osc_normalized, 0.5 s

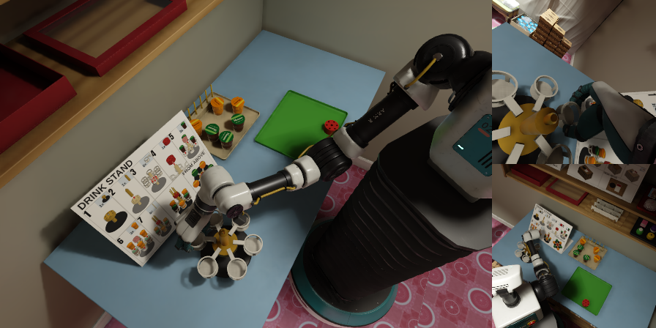R 626 -256 920, 3 -6 -100, 96 28 2, 48, tips 14 15 124, 24 77 125, 6 79 125, -10 43 56, -22 42 51. Base. Camera 633 43 1745, -27 -46 -84, -87 50 0

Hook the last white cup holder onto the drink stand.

[-0.003, 0.005, -0.034, -0.049, -0.035, 0.000, 0.32, 0.005, -0.001, 0.006, -0.001, 0.004, 0.006, 0.008, -0.005, -0.004, 0.000, 0.000, 0.000, 0.000, 0.000, 0.000, 0.000, 0.000, 0.000]
